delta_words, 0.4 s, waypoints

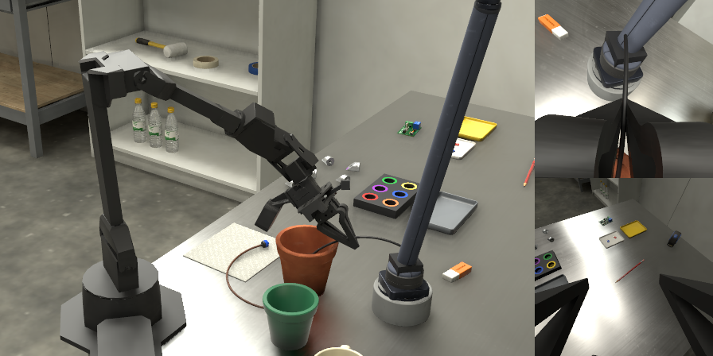R 662 480 1496, -24 66 71, 90 -11 41, 66. L 155 691 1167, 61 72 -33, -21 -26 -94, 0. Camera 807, 1 44 90, 100 -2 0

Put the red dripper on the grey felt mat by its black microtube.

R right 0 tipaway 0 L left 15 up 110 away 10 tipaway 2 cw 5 tipright 3 close 1
